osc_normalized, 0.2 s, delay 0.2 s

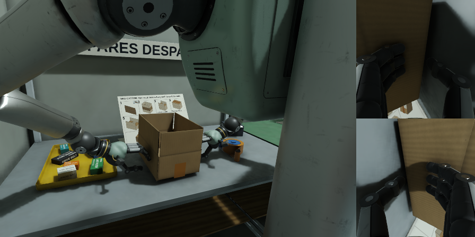R 462 -122 878, 2 88 -48, -2 48 88, 36, tips 0 -28 145, 23 26 146, 0 26 146, -23 25 147. L 465 121 880, 0 -88 -48, 4 48 -87, 36, tips 0 28 145, 23 -26 147, 0 -26 147, -23 -25 147. Base. Camera -222 322 1247, 86 -44 -25, -45 -89 3

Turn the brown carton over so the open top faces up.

[0.000, 0.000, 0.000, 0.000, 0.000, 0.000, 0.42, 0.000, 0.000, 0.000, 0.000, 0.000, 0.000, 0.000, 0.000, 0.000, 0.000, 0.000, 0.000, 0.000, 0.000, 0.000, 0.000, 0.000, 0.000, 0.42, 0.000, 0.000, 0.000, 0.000, 0.000, 0.000, 0.000, 0.000, 0.000, 0.000, 0.000, 0.000, 0.000, 0.000, 0.000]
